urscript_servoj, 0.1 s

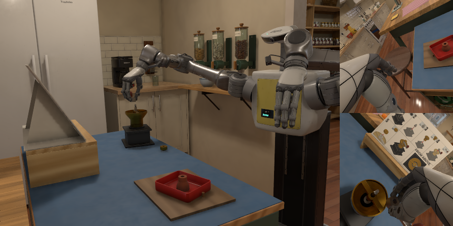R joints 78 104 -64 119 83 -65 40, 580 -487 211, 2 -8 -100, 100 -3 2, 16, tips 16 34 134, 26 68 135, 7 65 135, -11 47 60. L joints 81 78 -53 135 75 -100 92, 559 272 211, 0 0 -100, -94 -35 0, 104, tips 9 10 133, 25 -112 135, 6 -113 135, -11 -113 131. Torso joints 538. Base. Camera 1326 688 390, -63 -76 -18, -77 64 -4
servoj([1.3530, 1.8122, -1.1113, 2.0719, 1.4489, -1.1301, 0.7021]) # right
rq_move(215) # right
set_thumb([0.016, 0.034, 0.134]) # right
set_index([0.026, 0.068, 0.135]) # right
set_middle([0.007, 0.065, 0.135]) # right
set_ring([-0.011, 0.047, 0.060]) # right
servoj([1.4214, 1.3650, -0.9275, 2.3520, 1.3148, -1.7475, 1.6102]) # left
rq_move(0) # left
set_thumb([0.009, 0.010, 0.133]) # left
set_index([0.025, -0.112, 0.135]) # left
set_middle([0.006, -0.113, 0.135]) # left
set_ring([-0.011, -0.113, 0.131]) # left
set_torso([0.538])
set_base([0.000, 0.000, 0.0000])

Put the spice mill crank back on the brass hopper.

servoj([1.3654, 1.7443, -1.0791, 2.1028, 1.3990, -1.1990, 0.7900]) # right
rq_move(251) # right
set_thumb([0.016, 0.055, 0.127]) # right
set_index([0.023, 0.054, 0.131]) # right
set_middle([0.007, 0.058, 0.132]) # right
set_ring([-0.011, 0.046, 0.060]) # right
servoj([1.4217, 1.3659, -0.9265, 2.3532, 1.3159, -1.7472, 1.6109]) # left
set_base([0.000, 0.000, -0.0001])
